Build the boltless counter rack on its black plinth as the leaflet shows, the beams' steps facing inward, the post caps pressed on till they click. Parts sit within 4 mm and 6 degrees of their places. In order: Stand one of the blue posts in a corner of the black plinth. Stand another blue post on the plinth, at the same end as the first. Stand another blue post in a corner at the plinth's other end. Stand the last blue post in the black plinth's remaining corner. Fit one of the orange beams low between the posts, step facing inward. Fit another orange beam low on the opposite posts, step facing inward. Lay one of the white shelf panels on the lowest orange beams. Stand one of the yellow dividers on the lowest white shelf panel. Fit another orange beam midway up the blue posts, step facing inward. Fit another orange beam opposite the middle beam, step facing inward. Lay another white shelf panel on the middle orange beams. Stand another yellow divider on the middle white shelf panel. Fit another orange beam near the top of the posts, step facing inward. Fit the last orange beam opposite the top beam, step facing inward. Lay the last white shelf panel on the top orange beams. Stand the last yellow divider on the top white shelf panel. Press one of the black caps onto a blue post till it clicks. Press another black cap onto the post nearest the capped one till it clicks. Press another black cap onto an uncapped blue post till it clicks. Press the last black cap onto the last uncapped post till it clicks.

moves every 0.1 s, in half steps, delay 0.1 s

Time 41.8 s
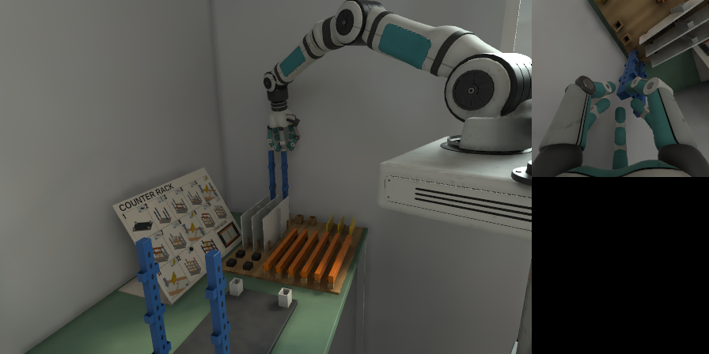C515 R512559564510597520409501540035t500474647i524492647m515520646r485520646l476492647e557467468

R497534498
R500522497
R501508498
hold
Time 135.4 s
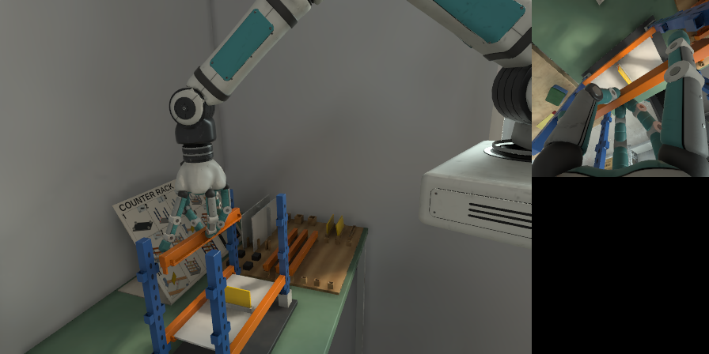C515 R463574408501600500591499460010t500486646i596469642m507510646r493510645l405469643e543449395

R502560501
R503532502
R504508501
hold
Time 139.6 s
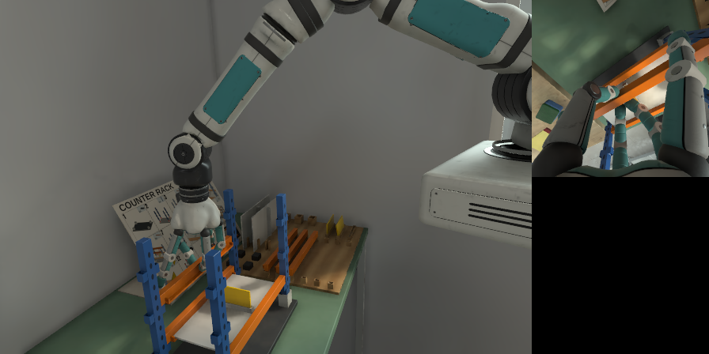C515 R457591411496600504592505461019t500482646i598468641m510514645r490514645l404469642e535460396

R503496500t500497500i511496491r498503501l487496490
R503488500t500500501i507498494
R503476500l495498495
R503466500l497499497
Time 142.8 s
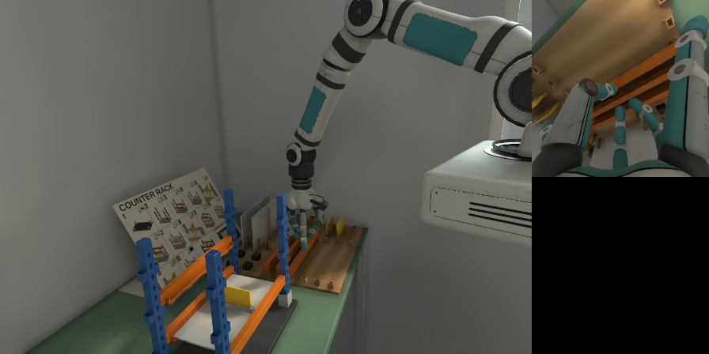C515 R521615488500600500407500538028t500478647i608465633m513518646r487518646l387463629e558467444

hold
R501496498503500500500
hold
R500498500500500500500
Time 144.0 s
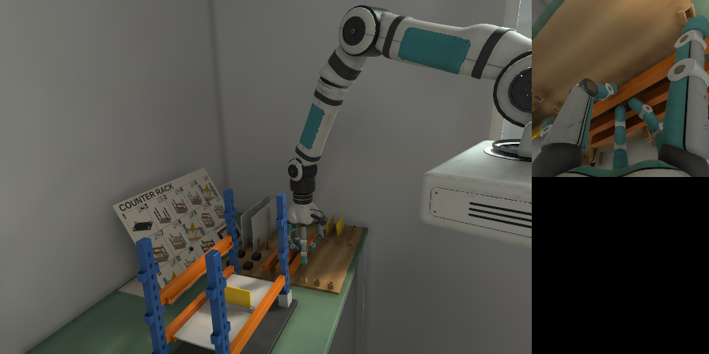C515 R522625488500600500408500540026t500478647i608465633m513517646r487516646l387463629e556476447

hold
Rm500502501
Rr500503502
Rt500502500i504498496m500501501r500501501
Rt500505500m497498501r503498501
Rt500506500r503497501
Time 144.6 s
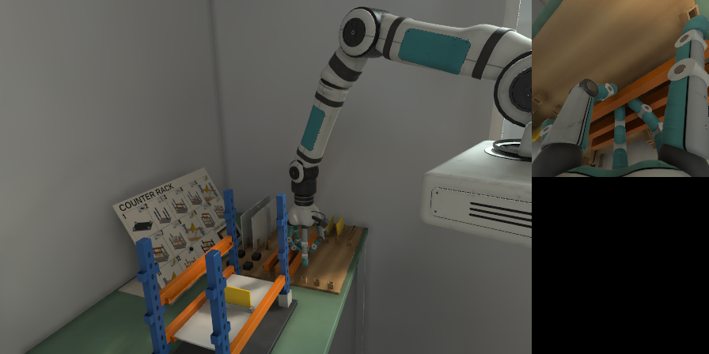C515 R522626488499600500408499540025t500479647i609465633m513516646r487516646l387463629e556476447

Rt500506499m497497500r503497500
Rt500506500m497496500r504496500
Rt500505500m497496500r504496500
Rt500501500m499500500r501499500
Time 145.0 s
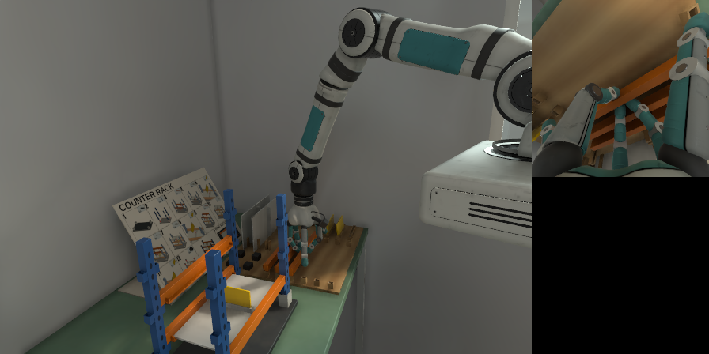C515 R522626488499600500408499540015t500485647i610464632m510513647r491513647l387463629e556476447

Rt500507495i502500498m496495496r504494495l502501502
Rt500514490i499501501m493489492r507488491l506502505
Rt500519487i496502504m491485490r509485489
Ri494502504m493487491l506502505
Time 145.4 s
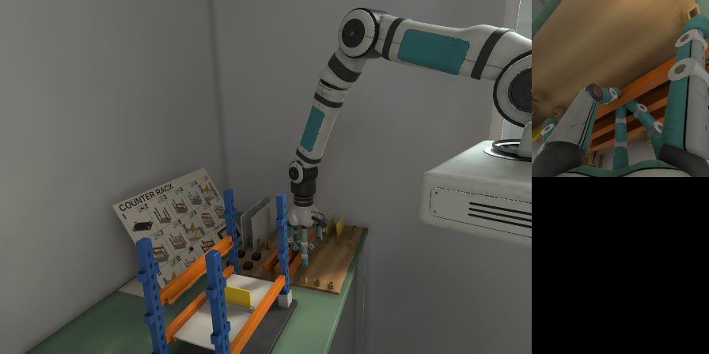C515 R522626488500600500408500540011t500487646i607465634m507512646r493512646l392465633e556476447

Ri494501504l506502505
Ri495501504r507486491l506502505
Ri494502504m494487492l506502504
Ri494502504l506502504
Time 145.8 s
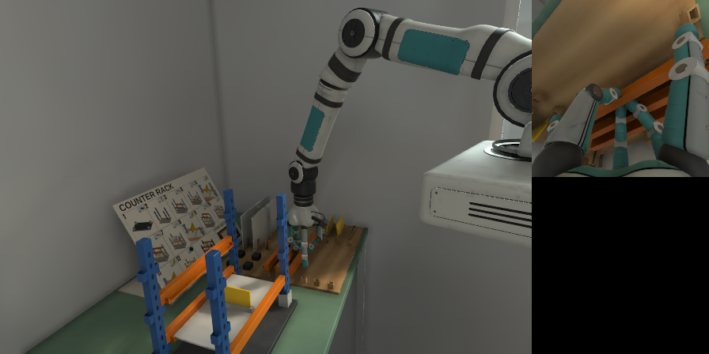C515 R522626488500600500408500540011t500487646i602467638m507511645r493511646l397466638e556476447

R503496500i496501503r507485491l506502504
R503486500i496501502r506485491l507502504
R503472500i498501501m494486492l507502504
R503458500i500500499m495486492
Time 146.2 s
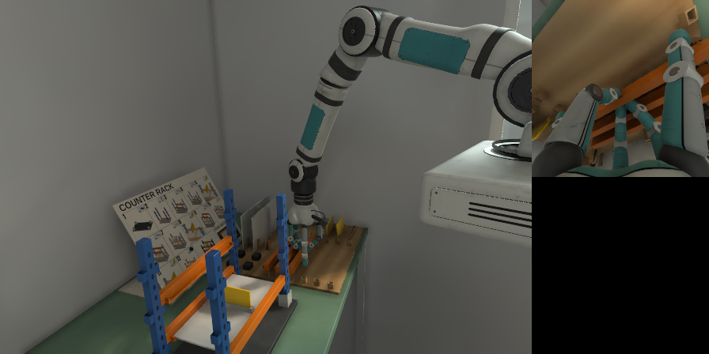C515 R522624488499600500408500540011t500487646i596469643m507511645r493511646l405469642e556475447

R503448492i498501501l504502502
R510440460
R521440423i495502502l503501501
R527450398
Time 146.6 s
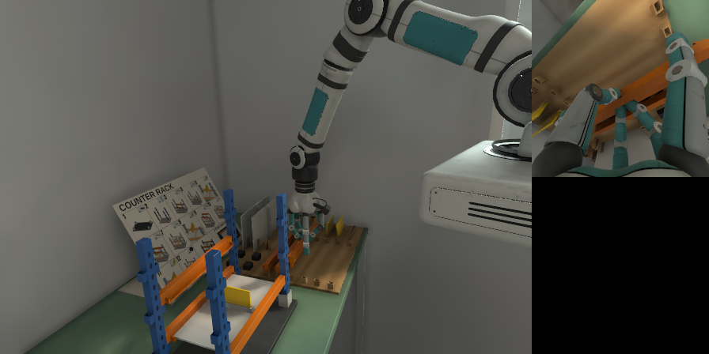C515 R524611479499600500408499540011t500487646i593470644m507511646r493511646l410471645e559461440

R528462386
R525468384i498500501r505485491
R521468383
R509468382
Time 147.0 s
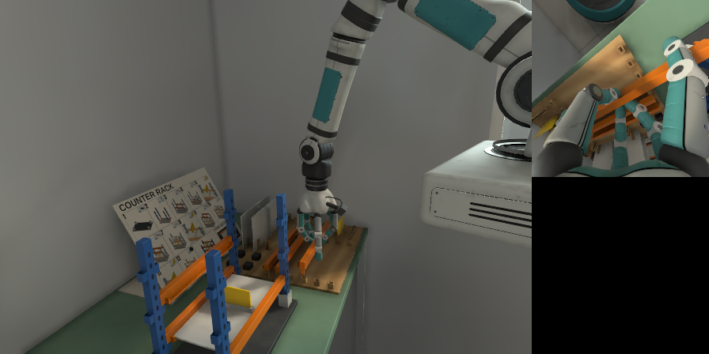C515 R528604456499600500408499540011t500487646i590471645m507511646r493511646l411471645e559450430

R495468381m496485492r505484491
R481468383
R468468386
R454468392
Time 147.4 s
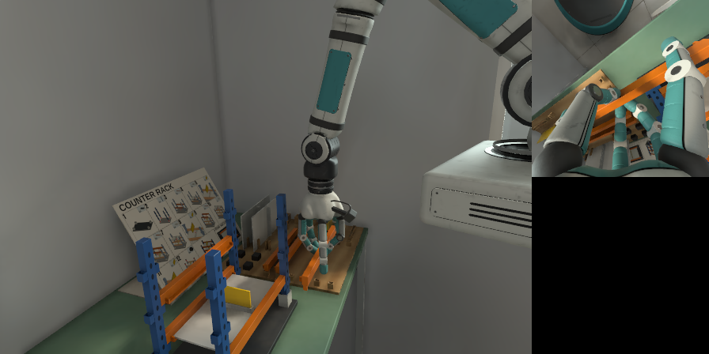C515 R524597427499600501408499540011t500487646i589471645m507511646r493511646l411471645e558439410

R442470398
R431470405
R425470411m497486492r504484491
R423472419
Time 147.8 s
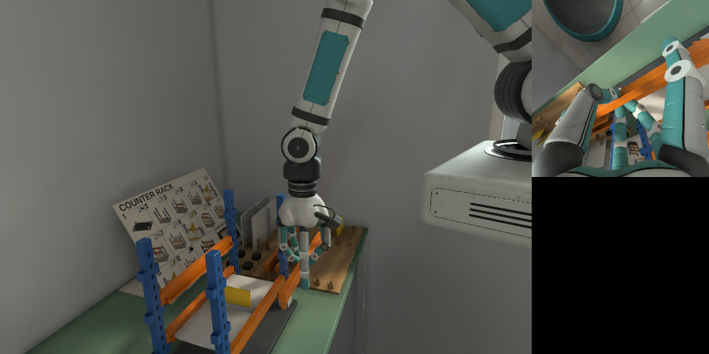C515 R512591408500600501408499540010t500487646i589471645m507511646r493511646l411471645e556437398

R425476431
R435482453
R450486477
R473492492
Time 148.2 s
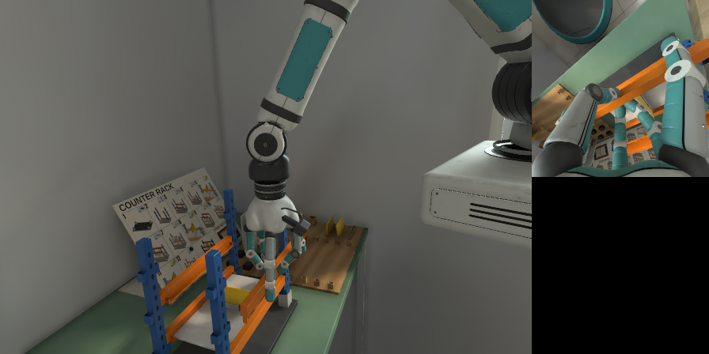C515 R495587395500600500408500540011t500487646i589471645m508511646r492511646l411471645e552439389

R491496498
Rm497485492r503484491
hold
hold
R499498504498500499500
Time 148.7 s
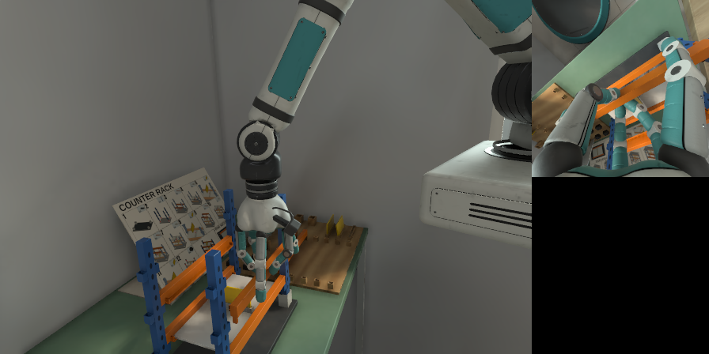C515 R494587394499600500408500540011t500486646i589471645m507511646r492510646l411471645e551440389

R497500508497498498500
R494500508497498498500
R492498507t500519488m498485492r502484491
R494498505
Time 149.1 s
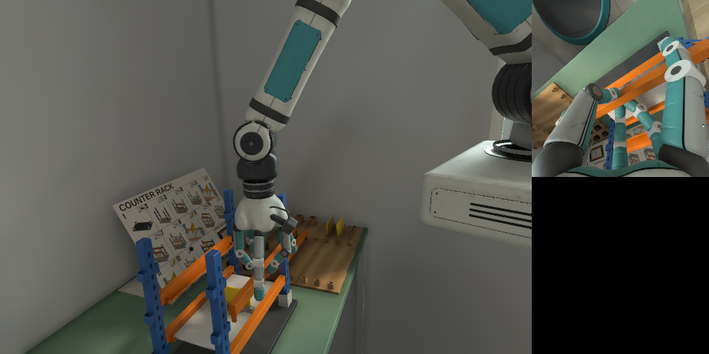C515 R493587396501600498408502539011t500486646i589471645m507511646r492510646l411471645e550441390

R492498504
R492498504
R494498505
R495500504
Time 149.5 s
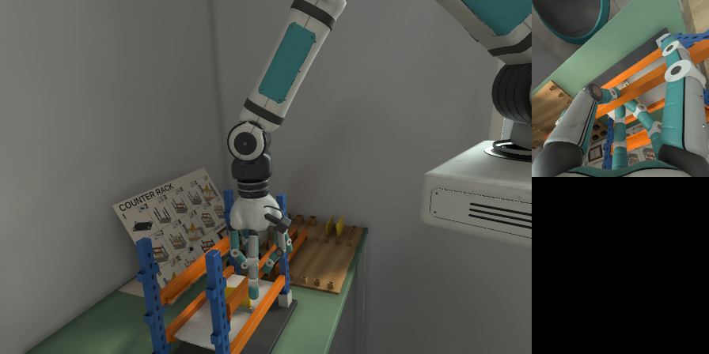C515 R490587397501600498408502539011t500486646i589471645m508511646r492510646l411471645e549442391

R496504502
R499508502m499485493
R502508501
R503508500
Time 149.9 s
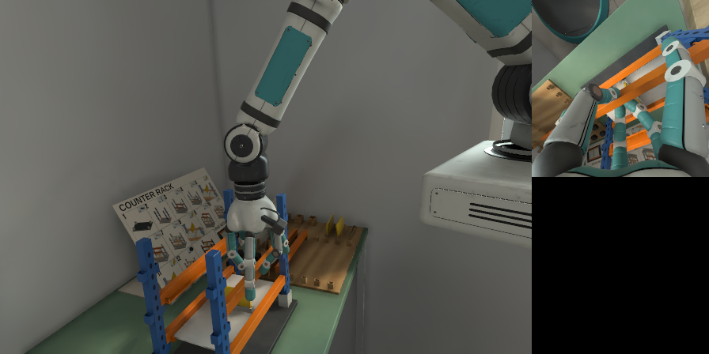C515 R489589397501600498408502539011t500486646i589471645m508510646r492510646l411471645e547444391

R503508500
R503508500m499485492r501484492
R504508501
R504506501
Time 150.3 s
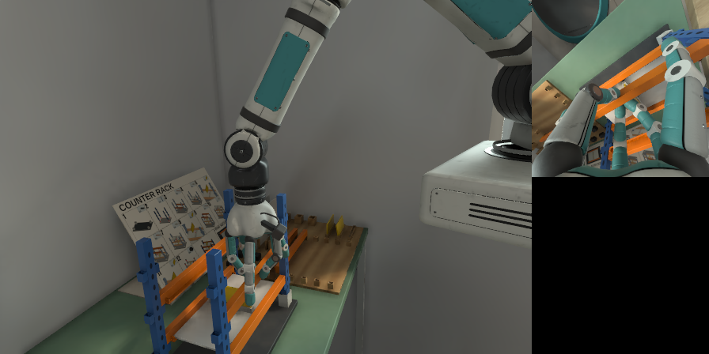C515 R489591397501600498408502539011t500486646i589471645m508510646r492510646l411471645e546445391

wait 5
Rt500520487m500485492r500484492
R503498500
Rt500516490m499487493r502486493
Rt500510494m503493497r497492497
Rt500487505i499501501m515515507r485515507l501500501
Rt500452507i498501501m533542507r467541507l502501501
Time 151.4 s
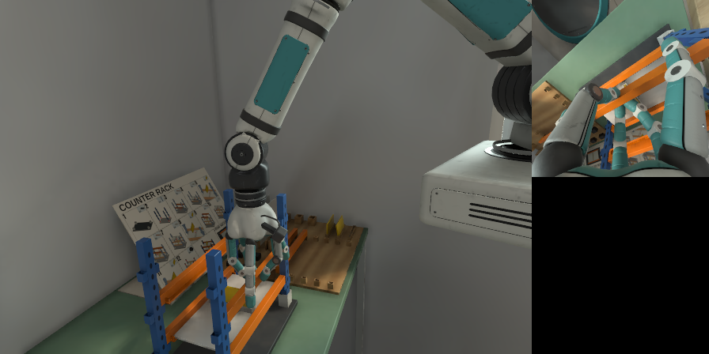C515 R489592397501600498408502539011t500486646i589471645m508510645r492510646l411471645e546445391

Rt500436504i497501501m536552504r463553502l503501501
Rt500446498m528544498r469547499
Rt500469494m518529493r482530494
Rt500483494m511517494r489517494
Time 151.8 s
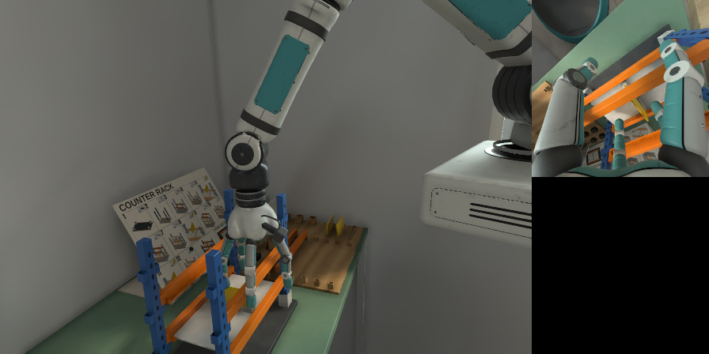C515 R489592397501600498408502539126t500427652i586472646m542556652r458556652l414472646e546445391

Rt500490496r493510496
Rt500494498
Rt500501500i499501500m500500499r500500499l502501500
R502486501t500512500i495502500m497496500r503496500l505502500
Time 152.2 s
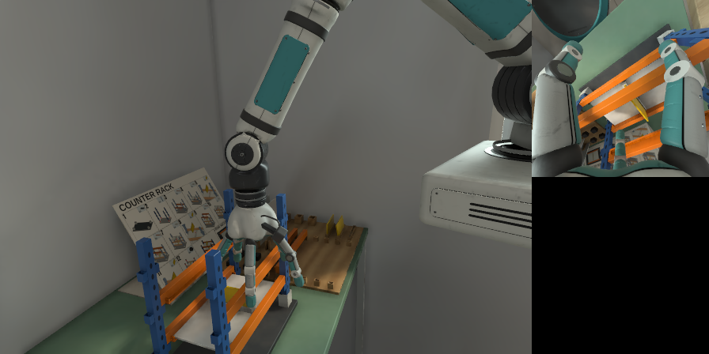C515 R489592397501600498408502539158t500410646i586472646m553573647r447572647l414472646e546445391

R503468502t500513500i492503500m495494500r505493500l508503500
R508442513496510499500t500510500i490503500m494492500r506492500l509503500
R513422530491524498500t500506500i490503500m494492500r506491500l510503500
R522416557483542500500t500505500i490503500m494491500r506491500l510503500
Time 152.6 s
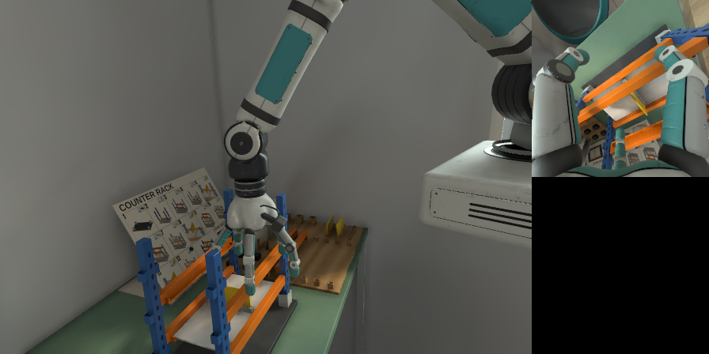C515 R489585398501600497409502542144t500423647i577475647m548566647r452565647l423475647e550441392

R530424580474560501500t500504500i490503500m494491500r506491500l510503500
R533434595469572501500t500504500i489503500m494491500r507491500l511503500
R537444601465576503500t500505500i489504500m493491500r507491500l511504500
R539452605462578507500t500507500i489504500m493491500r507491500l511504500
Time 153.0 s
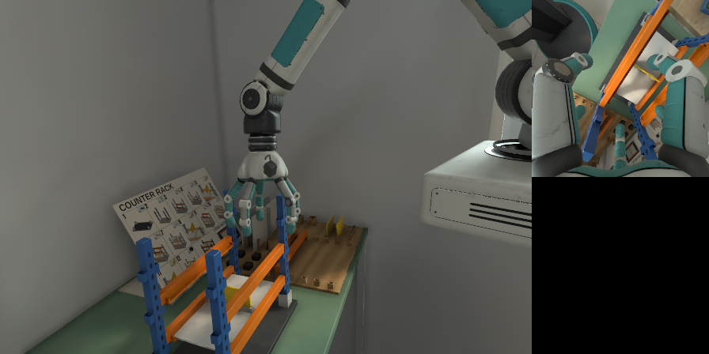C515 R494568414495598479435513575123t500428647i565479647m540555647r460555647l435479647e563433401

R538458606460580510500t500508500i489504500m493491500r507491500l511504500
R538470609456580512500t500508500i489504500m493491500r507490500l511504500
R536480612454582515500t500508500i489504500m493491500r507490500l512504500
R530496616453580519500t500509500i489504500m493490500r507490500l511504500
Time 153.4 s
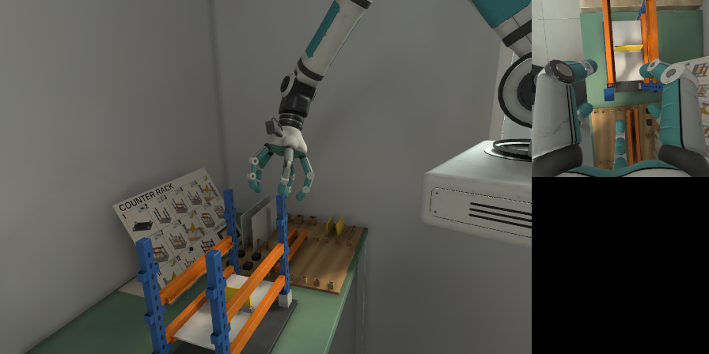C515 R503558440465584459493542591096t500438647i551484647m531544647r469542647l449484647e576433419

R529508614452578521500t500509500i488504500m493490500r507490500l511503500
R523522612452576524500t500510500i488503500m493490500r507490500l511503500
R518534609455572526500t500510500i488503500m493490500r507490500l512503500
R513548605457566527500t500511500i489503500m493490500r507491500l512504500
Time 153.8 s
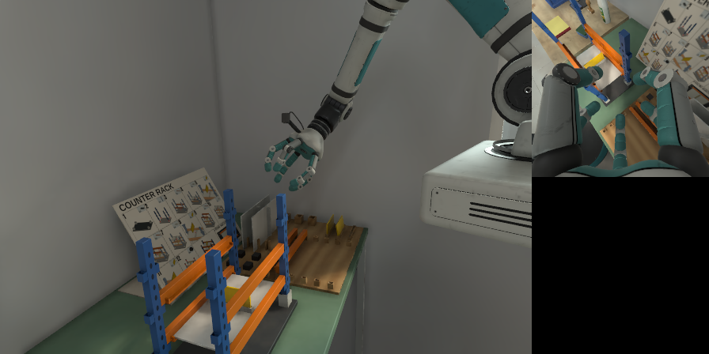C515 R506560463432563462527570566073t500448647i539488647m524534647r476532647l461487647e580440433

R508556599461562528500t500511500i495502500m497495500r503496500l505502500
R503566592468556526500t500511500i495502500m497495500r503496500l505502500
R499572587474552525500t500511500i496501500m498497500l503501500
R496576585478550526500t500506500l503501500
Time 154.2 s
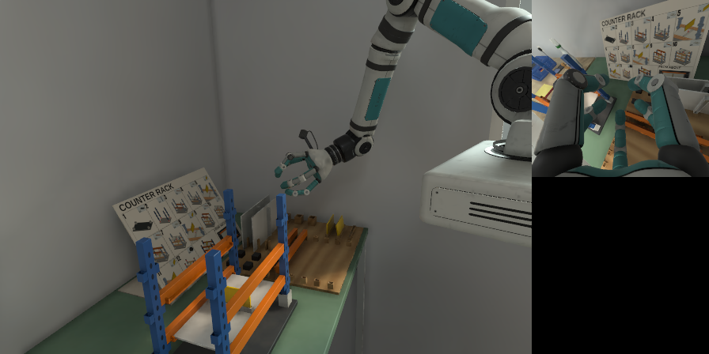C515 R508571487408537485533591526051t500462647i530490647m519526647r482525647l470490647e582458452

R494576581484546525500t500506500
R492576577488542523500t500504498i494502498m496495498r504495498l506502498
R489576574493540522500t500502500i500501500m499499500r500499500l501500500
R485572569496536522500t500502500i501500500
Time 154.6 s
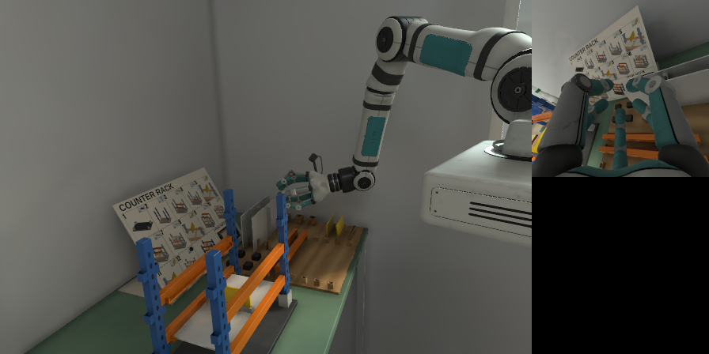C515 R507590509403516518517599501039t500471646i525492646m516521646r485521646l475492646e580487465

R483568562500532520500
R481558548504524515500m501501500
R479544532503516510500r500501500l499500500
R483524512502508504500
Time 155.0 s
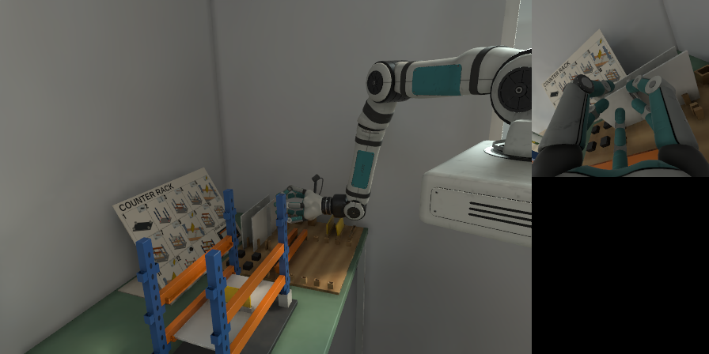C515 R505602523407504537504600499039t500472647i527491647m516522647r483522647l474491647e576505466

R490508500502502501500
hold
R498498496
hold
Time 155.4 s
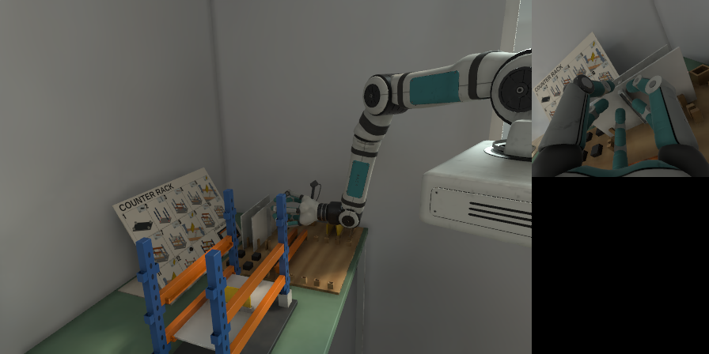C515 R503606525408502540501600499040t500472647i527491647m516522647r484523647l473491647e575510465

hold
R500498497
R498498496
hold
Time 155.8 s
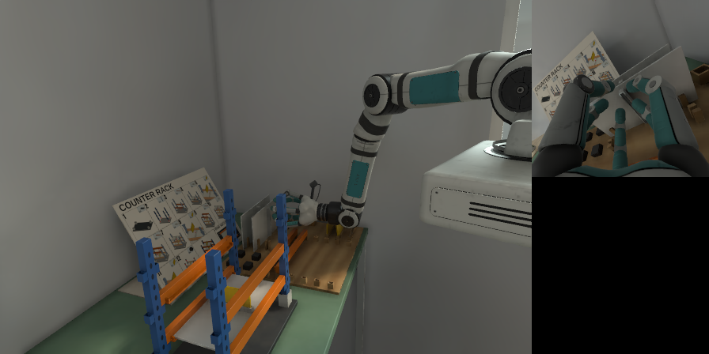C515 R502606525408502540502600499040t500472647i527491647m516522647r484523647l473491647e575510465

hold
hold
R489506504
R480514510
R476516509
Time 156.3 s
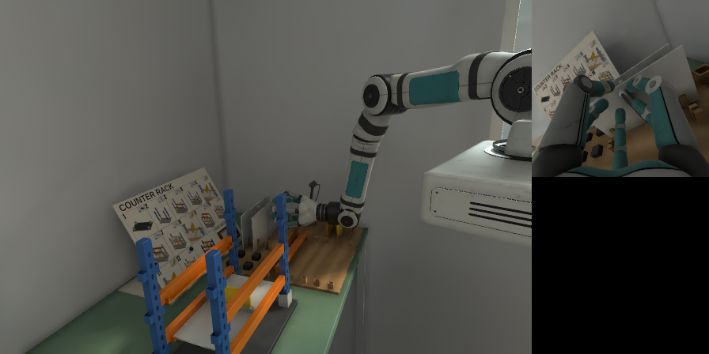C515 R501606525408502540502600499040t500472647i527491647m516522647r484523647l473491647e574511465

R477514508
R486508505
hold
hold
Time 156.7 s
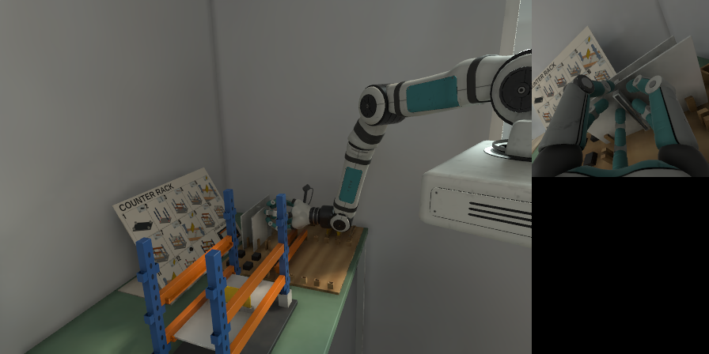C515 R496610527408502540502600499040t500472647i527491647m516522647r484523647l473491647e572516463

hold
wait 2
R503496500
hold
R503498500
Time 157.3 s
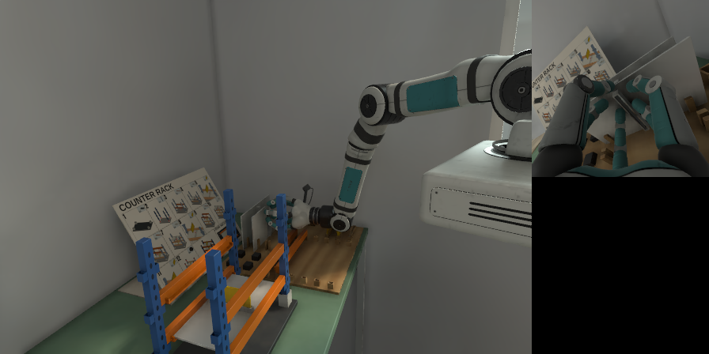C515 R497610527408502540502600499040t500472647i527491647m516522647r484523647l473491647e572516463

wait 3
Rt500504500i497501500m498497500r502497500l503501500
Rt500505500i495502500m497496500r503496500l505502500
Rt500505500m497496500r503496500
Rt500505500i495502500m497496500r503496500l505502500
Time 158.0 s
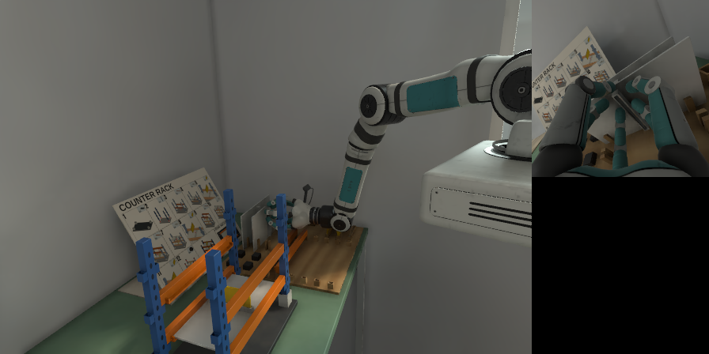C515 R497610527408502540502600499035t500475647i525492647m515521647r485521647l475492647e572516463

Rt500505500i495502500m497496500r503496500l505501500
Rt500505500i495501500m497496500r503495500l505501500
Ri494501500m496495500r500500499l505502500
Rt500500499i494501499m498497499r500501499l505502499
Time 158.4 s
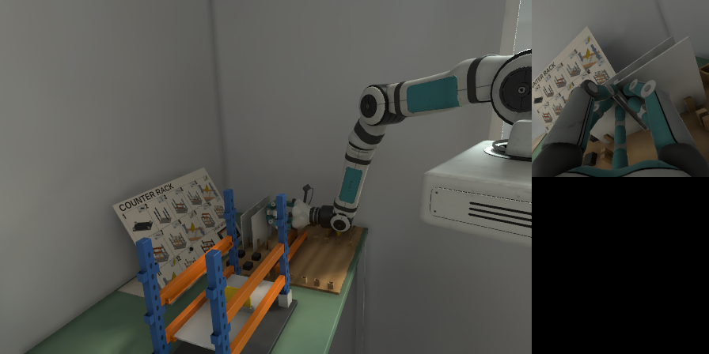C515 R497610527408502540502600499025t500480647i519494647m512516647r487516648l482494647e572516463

Ri494502500m499500499l505502500
Ri495502500m500501499l505501500
Ri495502500l505501500
Ri494502500l506502500
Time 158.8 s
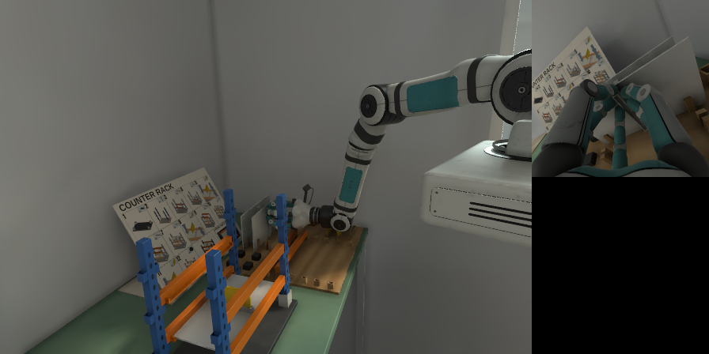C515 R497610527408502540502600499025t500480647i513495647m512515647r486517647l486496647e572516463

Ri498501499m499500500l502501499
Rt500507497i489504493m493491495r507492495l511504493
Rt500514493i480507485m487483488r513484489l520506485
Rt500518489i474508479m484479482r516479484l527508479
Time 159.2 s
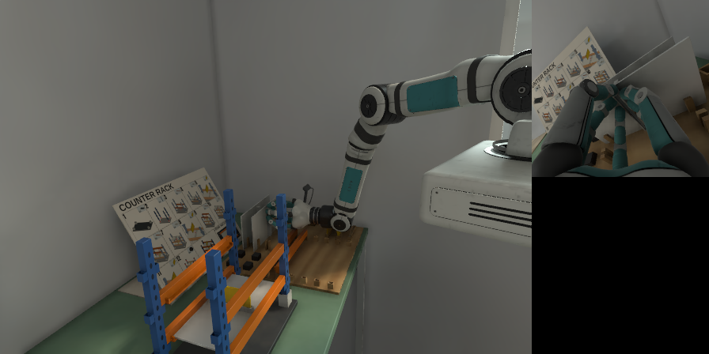C515 R497610527408502540502600499024t500480646i511497647m511514646r487517646l488496647e572516463

Rt500516490i474507480m485484485r515484487l526506480
Rt500515491i475506482m485485487r514489490l525505482
Rm485486487l525504482
Ri475505482r514490490
Rr515490490l526503482
R501486498
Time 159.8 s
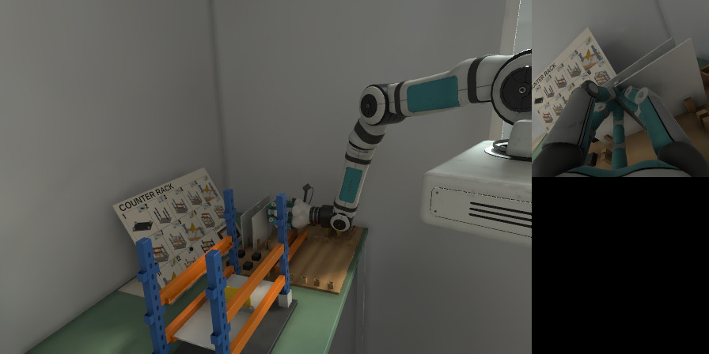C515 R497609527408502540501600500014t500484645i510498646m510510644r489510643l489498646e572516463

R501462498
R501432498i475503482m484486487r515491490l526501482
R501410498
R500404483501492498500
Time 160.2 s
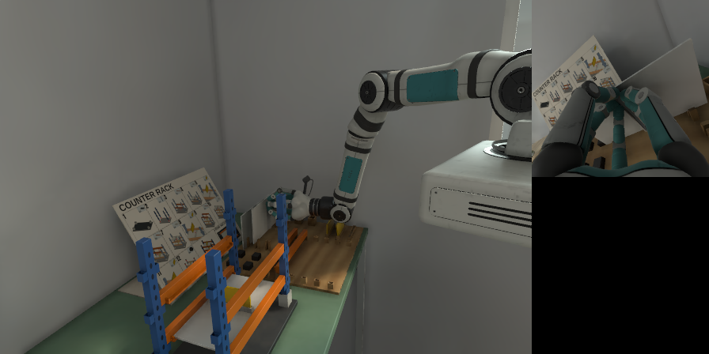C515 R497599527408502540502600499014t500484644i510498646m510510644r489510643l489498646e572508464

R498410453503478490500i474502481m484487487r516491490l527500482
R494418428506464485500
R492426411510456483500
R490432404514452481500m483487487r517492490l527499481
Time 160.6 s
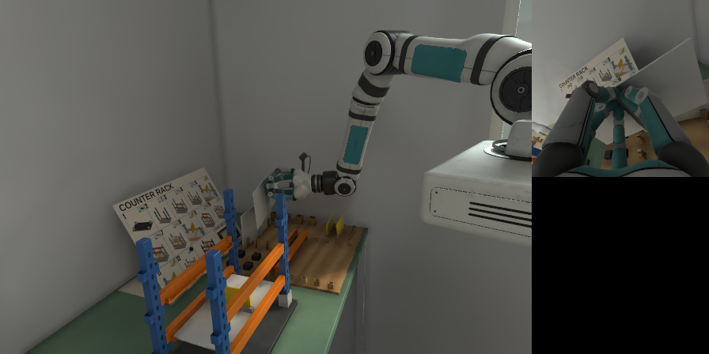C515 R495581515403509522510599504014t500484644i510498646m510510644r489510643l489498646e574486462

R489434402517448480500
R489436402522444481500
R489436402526442482500i473501481m483488487r518493490l527498481
R489436402529442482500
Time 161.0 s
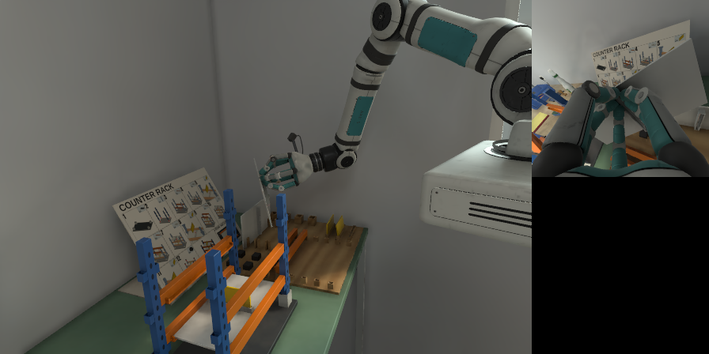C515 R493567493404523486519595524014t500484644i510498646m510510644r489510643l489498646e576467455

R489436399534440481500
R487436398539438482500i473500481m482488487r518494491l528497481
R487438398540436483500
R484438398545434484500
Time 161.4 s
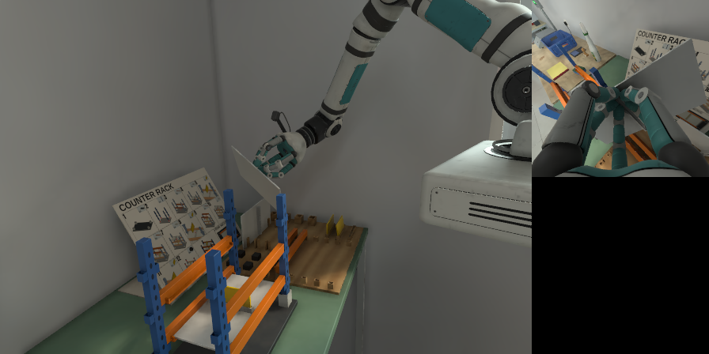C515 R490554470422544456514581556014t500484644i510498646m510510644r489510644l489498646e574451443

R486440396549432485500i472500480m482489487r519495491l528496481
R485442394551430486500
R485446391552426487500
R483454387554424488500
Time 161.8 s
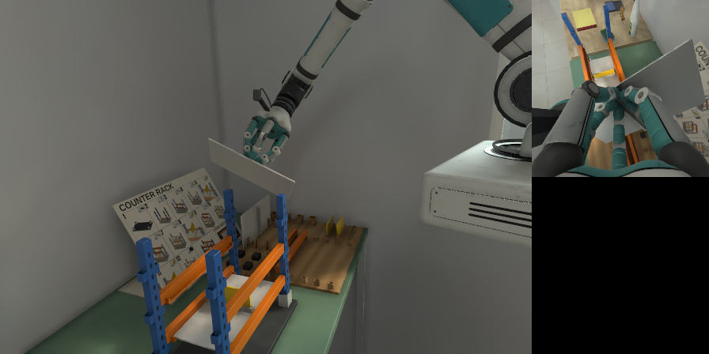C515 R488542446455571445485555582014t500484644i510498646m510510644r489511644l489497646e572437424

R482464384554422488500i472499479m481489487r520496490l529495480
R485480381554422488500
R486500382551420489500
R489520389546424489500
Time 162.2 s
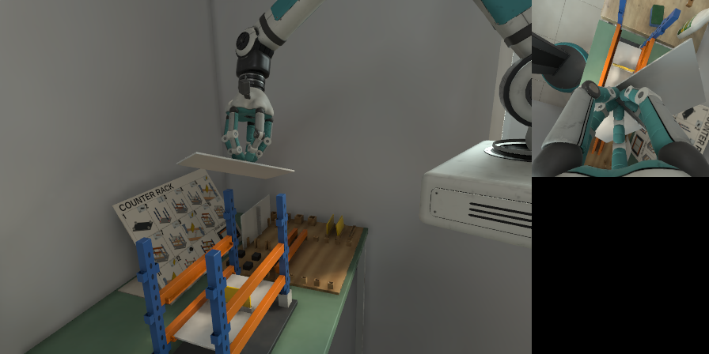C515 R485538421492593465440524576014t500484644i510498646m510510644r489511644l489497646e570430405

R489536399540430490500t500515491i472498480m481490487r521497491l529494480
R493542420530444493500
R497542448518464496500
R502530474510482497500
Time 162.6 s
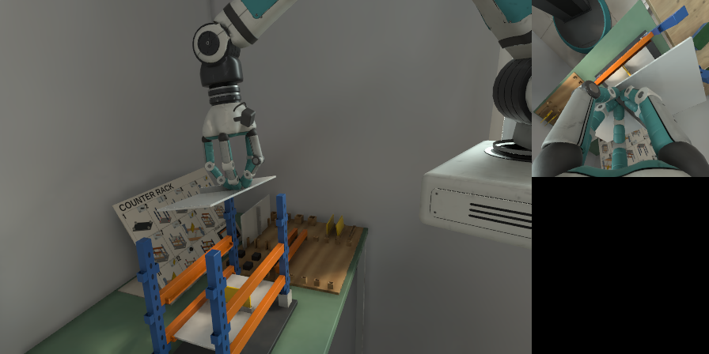C515 R482546401510599492411512544014t500484644i510497646m510510644r489511644l489497646e564431392

R503512492504494501500
Rt500515490i471497479m480491487l529494480
hold
hold
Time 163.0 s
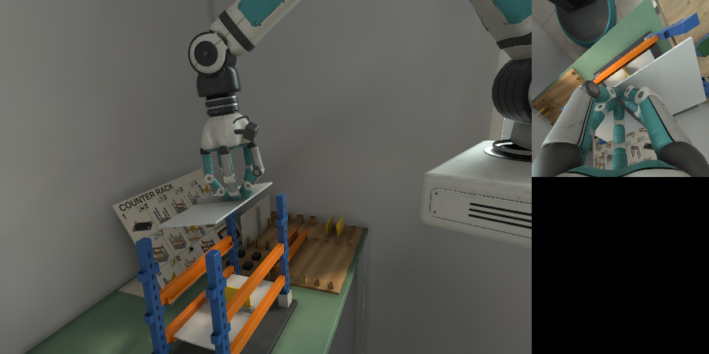C515 R482549400510599496409511540014t500484644i510497646m510510644r489511644l489497646e561432390

hold
Rm479491488l529493480
R504496501
R506496502
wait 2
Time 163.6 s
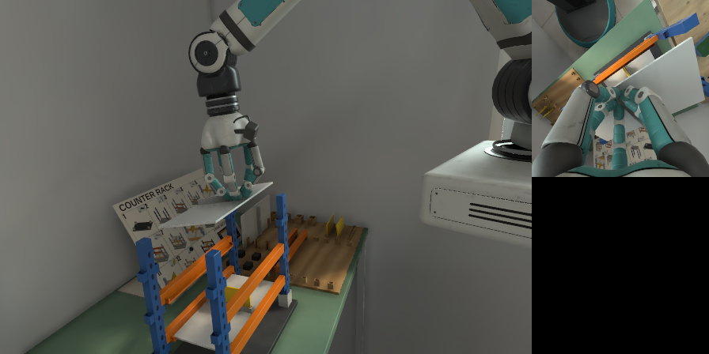C515 R482549400510599495409511540014t500484644i510497646m510510645r489511644l490496646e562432390

hold
R503520500m478491487
R503544500
R503564500502500501500
